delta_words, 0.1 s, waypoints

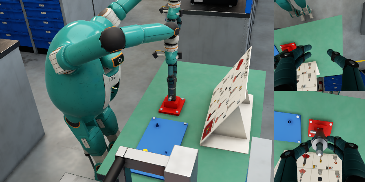R 104 785 1257, 1 100 -2, 18 2 98, 37, tips 0 -27 145, 12 27 146, -12 28 146. L 144 693 1536, 0 100 -1, 57 1 82, 42, tips 0 30 146, 12 -29 147, -12 -30 147. Base. Camera 1849, -4 56 83, 100 7 0

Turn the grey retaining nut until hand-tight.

R near 1 tipnear 1 ccw 27 tipleft 1 open 14t500492500i500509500m500508500 L down 1t500500500i500500500m500500500 B500500500
